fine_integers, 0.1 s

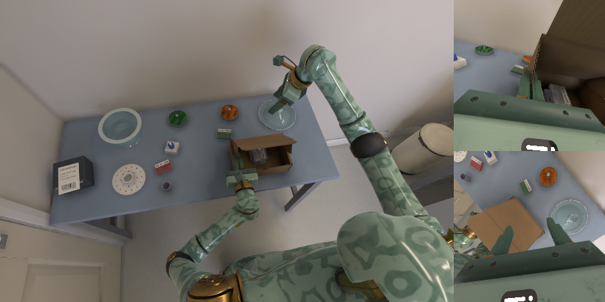R 630 -52 287, 14 35 -92, 87 -49 -6, 69. L 531 94 111, 99 -3 -14, -3 -100 -1, 2. Base. Camera 148 210 945, 44 -9 -89, -18 -98 1
63006,-5173,28686,-24834,-14314,-4437,6926,53121,9448,11080,23663,-430,20466,228,0,0,0

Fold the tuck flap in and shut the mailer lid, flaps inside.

61300,-3793,27380,-23380,-15666,-3377,6926,53157,9468,11046,23668,-388,20439,22,1,9,2
